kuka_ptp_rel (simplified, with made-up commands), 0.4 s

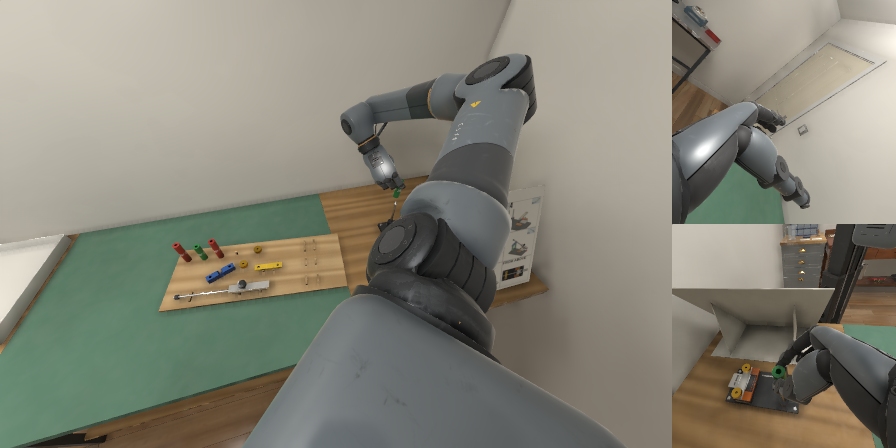R joints 40 111 -72 77 -76 106 40, 241 -638 1053, -36 -50 -79, -63 76 -19, 4, tips 17 32 123, 25 61 124, 6 45 63, -14 43 56. L joints -46 80 68 137 -122 34 -40, 486 277 1347, 74 -67 -2, -66 -74 11, 96, tips 17 13 122, 29 -106 123, 6 -107 125, -18 -107 121. Torso joints 724. Base. Head -57 48. Camera 94 -67 1477, 37 -56 -74, -83 -55 0

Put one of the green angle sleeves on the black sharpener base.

R: PTP_REL {A1 -0.67, A2 -1.60, A3 -0.52, A4 -1.96, A5 -0.07, A6 -0.21, A7 0.54}
R: GRIP(0.0)
L: PTP_REL {A1 0.04, A2 0.04, A3 0.00, A4 0.02, A5 -0.05, A6 0.06, A7 0.07}
